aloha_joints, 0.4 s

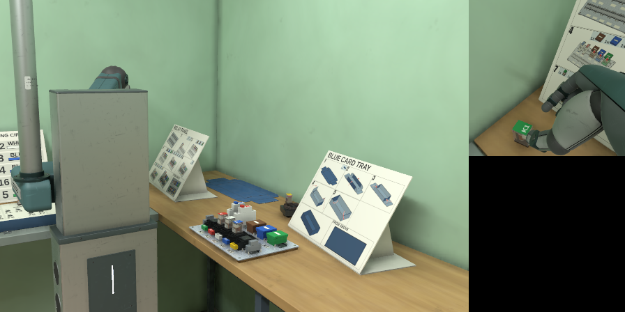R joints 33 61 83 -17 53, 694 -376 85, 61 17 -77, 29 -96 2, 19, tips 15 23 124, 15 71 125, 6 43 74. Torso joints 679. Base. Camera -1361 367 556, 83 -52 -19, -53 -85 2
[0.584, 1.057, 1.449, -0.289, 0.920, 0.20, 0.015, 0.023, 0.124, 0.015, 0.071, 0.125, 0.006, 0.043, 0.074, 0.679, 0.000, 0.000, 0.000]

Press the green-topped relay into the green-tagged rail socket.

[0.591, 1.062, 1.462, -0.308, 1.064, 0.20, 0.015, 0.023, 0.124, 0.015, 0.071, 0.125, 0.006, 0.043, 0.074, 0.679, 0.000, 0.000, 0.000]
